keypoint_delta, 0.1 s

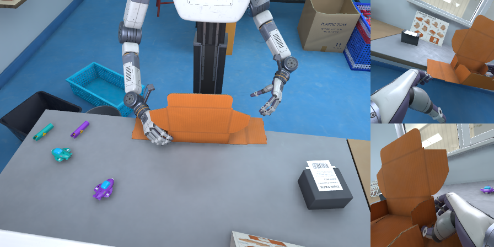R -71 825 701, 81 51 -29, -8 -40 -91, 48, tips 20 17 124, 21 82 125, 4 78 125, -12 75 121, -27 77 109. L 312 830 886, -81 57 -16, -20 0 98, 94, tips 15 6 124, 21 -102 125, 4 -103 125, -12 -102 121, -28 -102 104. Base. Camera 1608, -1 74 68, 100 1 0

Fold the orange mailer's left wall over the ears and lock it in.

R500502500501502503500498495t495499500i500498500m500501500r500500500l500501500 L501522498503500491499500510t500491502i500506502m500503500r500504500l501503502
